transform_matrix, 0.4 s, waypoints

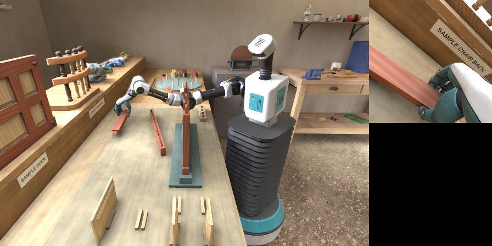R 659 -569 69, 0 0 -100, 76 -65 0, 33, tips 17 23 124, 20 71 125, 4 71 124, -12 70 122, -27 70 109. Base. Camera 1192 542 598, -61 -65 -44, -73 68 1
matrix: 0.649 0.761 -0.001 0.659 0.761 -0.649 0.003 -0.569 0.002 -0.003 -1.000 0.069; gripper: 0.033; thumb: 0.017 0.023 0.124; index: 0.020 0.071 0.125; middle: 0.004 0.071 0.124; ring: -0.012 0.070 0.122; little: -0.027 0.070 0.109
base: 0.000 0.000 0.000

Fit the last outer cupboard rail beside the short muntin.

matrix: 0.590 0.807 -0.005 0.657 0.805 -0.589 -0.066 -0.567 -0.056 0.035 -0.998 0.087; gripper: 0.018; thumb: 0.015 0.047 0.117; index: 0.020 0.058 0.122; middle: 0.004 0.066 0.123; ring: -0.012 0.067 0.121; little: -0.027 0.069 0.109
